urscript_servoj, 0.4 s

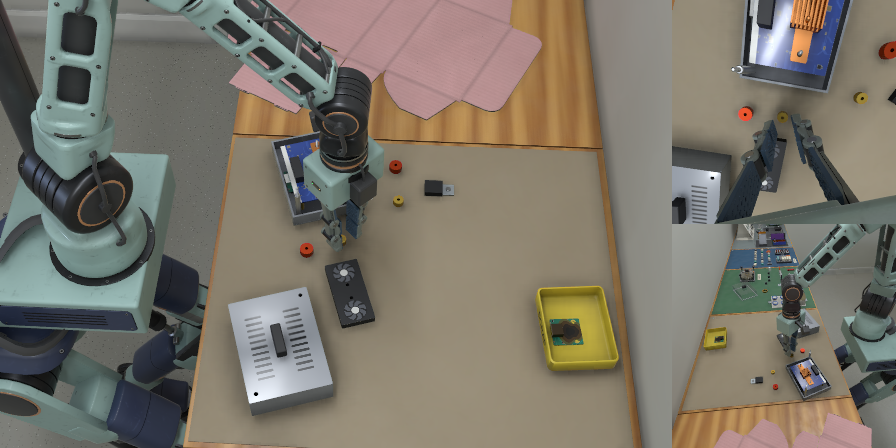R joints -47 12 -42 129 12 42 -136, 374 52 41, 0 0 -100, 73 68 0, 24. Torso joints 238. Base. Camera 417 -712 1176, -4 56 -82, 100 6 -1
servoj([-0.8226, 0.2109, -0.7291, 2.2589, 0.2106, 0.7358, -2.3753])
rq_move(210)
set_torso([0.238])
set_base([0.000, 0.000, 0.0000])

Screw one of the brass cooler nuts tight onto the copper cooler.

servoj([-0.7896, 0.2548, -0.7006, 2.2758, 0.2611, 0.6851, -2.4202])
rq_move(216)
